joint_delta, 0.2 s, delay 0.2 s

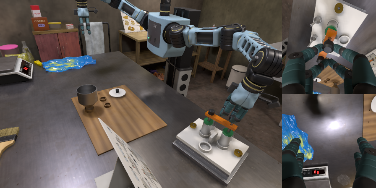R joints 124 30 -108 74 -62 98 131, 526 -169 334, 0 0 -100, 0 100 0, 112, tips 19 -66 131, 19 66 131, -19 66 131, -19 -66 131. L joints 65 118 -74 60 -67 101 -15, 128 708 213, 3 -24 -97, 75 64 -14, 14, tips 18 13 129, 19 -17 131, -19 -5 130, -19 4 130. Torso joints 680. Base. Camera 587 1038 578, -31 -79 -53, -94 34 4

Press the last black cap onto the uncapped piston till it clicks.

L503502492500501494496486t500474486i499545464m500539465r500461464
